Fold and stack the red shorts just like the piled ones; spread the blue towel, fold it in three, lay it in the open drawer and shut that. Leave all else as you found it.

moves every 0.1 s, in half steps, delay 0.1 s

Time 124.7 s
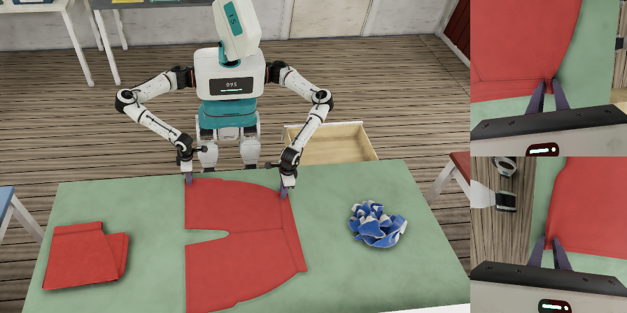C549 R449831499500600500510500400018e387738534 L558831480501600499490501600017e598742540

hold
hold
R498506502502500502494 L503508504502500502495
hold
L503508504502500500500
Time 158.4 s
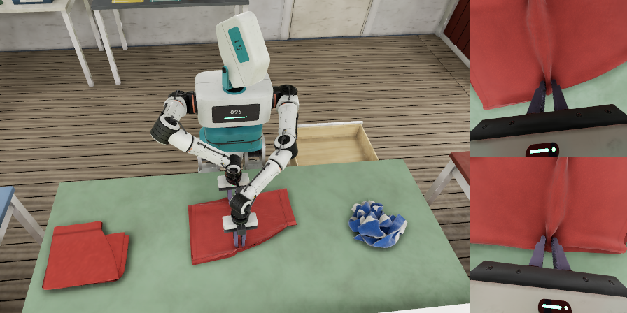C549 R501830469500600500401500486018e439721473 L508830416501600491599500514017e553751481

R498508500500500500494 L500504500500500500495
hold
hold
hold
R498508500500500500494 L500506500500500502496
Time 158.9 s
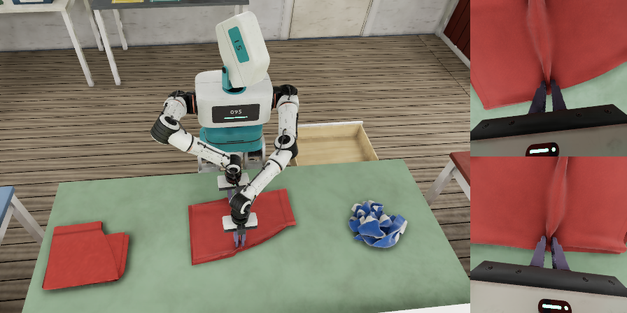C549 R501830469501600499401501486015e439721473 L508830417501600491599500514013e553751481

hold
L500504500502500500500
hold
R498508500502500502494 L500506500500500500494
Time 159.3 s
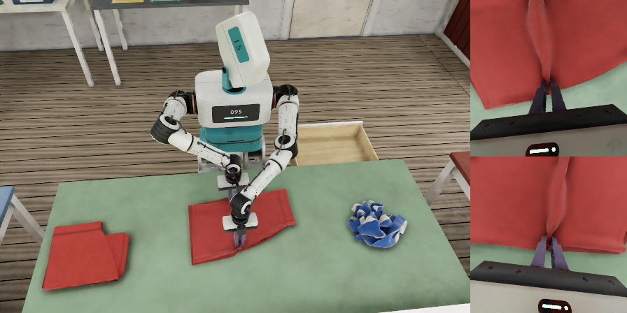C549 R501830469501600499401501486013e438721474 L508830416501600491599500515012e553751481

hold
R498508500500500500494 L500506500500500500495
R498508500500500500494 L500506500502500500495
R498508500500500500495 L500506500502500500495
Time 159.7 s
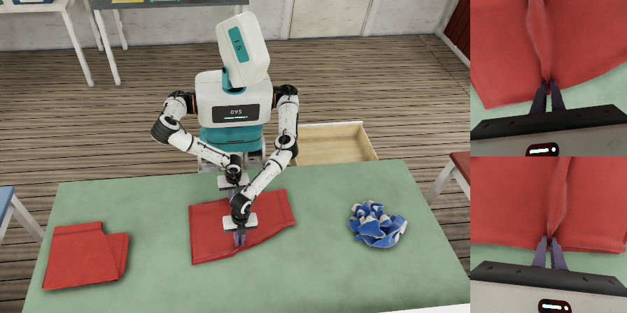C549 R501830469501600499401500486011e439721473 L508830417501600491599501515011e553751481

L500506500500500500500
hold
hold
hold
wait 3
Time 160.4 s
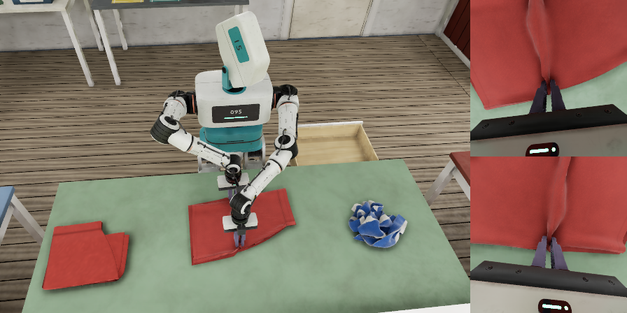C549 R501830469501600499401501486011e438721473 L508830417501600491599501515011e553751481

R500506500500502500509 L500504500500500500509
R500502500500500500510 L500502500500500500510
R500502500500500500508 L500502498500500500509
R500502500500500500509 L500502500500500500519
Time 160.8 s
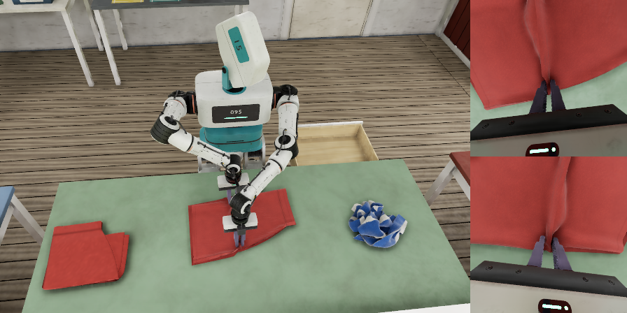C549 R501830469501600499401501486021e439721474 L508830416501600491599500515020e553751481

L500502500
R500502500500500500519 L502502500500500500519
L500502500
R498502500502500500522 L500502500500500500511
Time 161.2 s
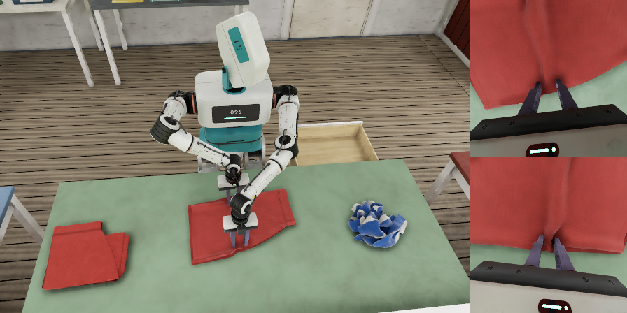C549 R501830469501600499401501486040e439721474 L508830416501600491599500514039e553751481

L500502500
R500500500 L500500500
R500490500 L500490500
R500478500500500502504 L500478500502500500503
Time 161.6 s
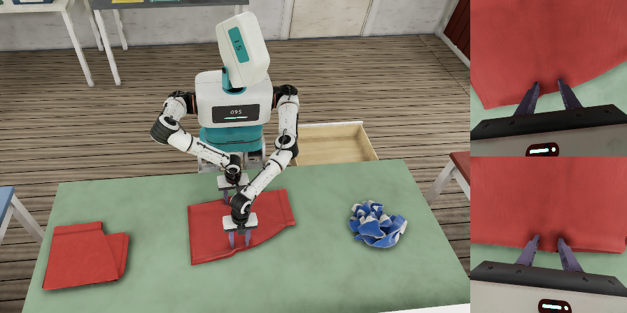C549 R501829469501600500401501486050e438721474 L508829416501600491599500514050e553750481

R500470500 L500470500e496478503
R500470500500500500500e493480509 L500468500500500500500
R498470500 L500470500
R500472500500498500500 L500474500500498500500
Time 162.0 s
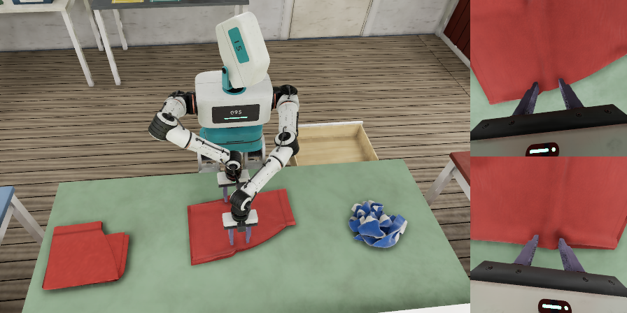C549 R501823469500600500401500486054e436717475 L508823417501600491599500514053e553746481

R502484502500488502500 L504484499502486502500
R505494505501476504503 L506494501505474503503
R505500507501468504500 L506500501507468505500
R507500505501468504500 L506500501507466505500
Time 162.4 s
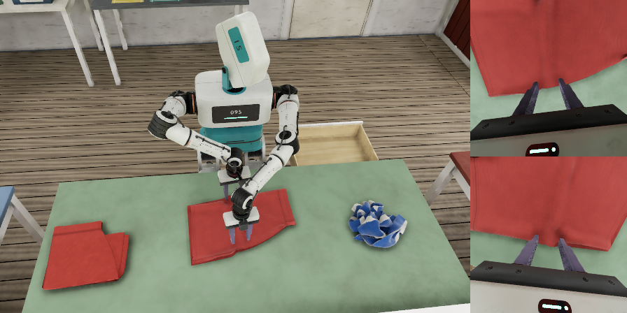C549 R502820470498600500404498470054e437717475 L509821417500600494595502531053e553745481

R505500505503470504500 L506500501505466503500
R505500507503470504500 L506500501505468503500
R505500505501468504500e516498500 L506500501507468503500
R507500505501468504500 L506500501507468503500
